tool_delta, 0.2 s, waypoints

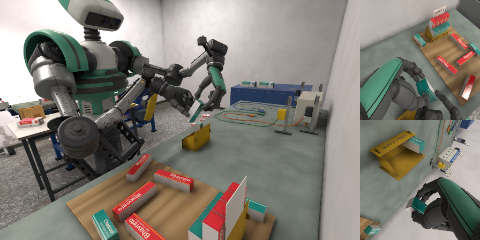R 30 200 623, 50 45 -74, 69 31 65, 23, tips 16 28 124, 24 66 125, 6 66 125, -10 43 56, -22 42 51. L 69 155 606, -61 79 -5, -53 -35 77, 38, tips 15 -20 124, 24 -73 126, 6 -73 125, -10 -41 66, -21 -39 59. Base. Camera 376, -2 33 94, 100 5 0

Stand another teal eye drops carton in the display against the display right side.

R500500500500500500485t501511497i499495499m500495498r500500500l500500500 L500500503500500500488t500493500i499505499m500505499r500500500l500500499 B500500500
